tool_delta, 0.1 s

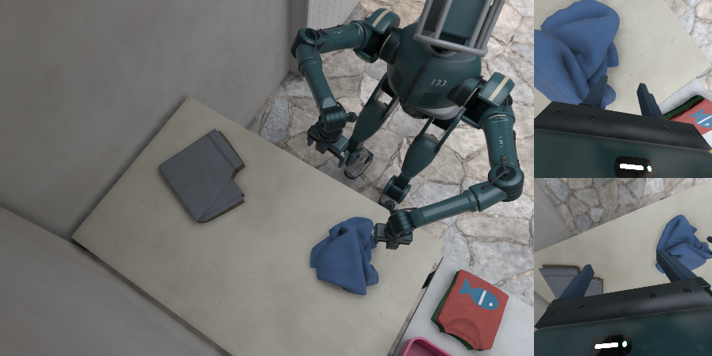R 140 1215 586, 0 100 0, 76 0 -65, 110. L 341 1391 342, 1 100 -1, 99 -1 -14, 53. Base. Camera 1498, -4 92 38, 100 4 0

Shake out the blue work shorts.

R500500500 L504495509500500483495
